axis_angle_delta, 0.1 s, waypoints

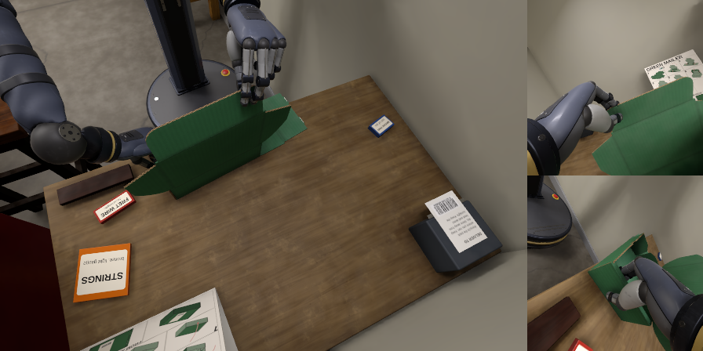R 603 -260 35, 22 8 -97, -35 94 0, 5, tips 16 34 124, 23 56 125, 6 52 124, -10 43 54, -22 42 51. L 693 -72 266, 57 -31 -76, -81 -4 -59, 0, tips 16 -41 123, 23 -54 126, 5 -52 124, -10 -42 56, -22 -42 51. Base. Camera 957 -208 631, -32 23 -92, 48 87 5

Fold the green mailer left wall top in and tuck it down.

right position: -0.2 0.0 -0.9; rotation: 0.18 0.96 0.23 0.8; gripper: 0.0; thumb: -0.1 1.8 -0.6; index: -0.1 -0.6 -0.2; middle: 0.0 -0.5 -0.2; ring: 0.0 -0.1 0.3; little: 0.1 -0.1 0.2
left position: 0.7 -0.2 -1.2; rotation: 0.14 -0.99 0.02 3.1; thumb: 0.2 -3.2 -1.8; index: -0.3 2.0 -1.0; middle: 0.0 1.6 -1.0; ring: 0.0 0.0 0.0; little: 0.0 0.0 0.0
base: 0.0 0.0 -0.1
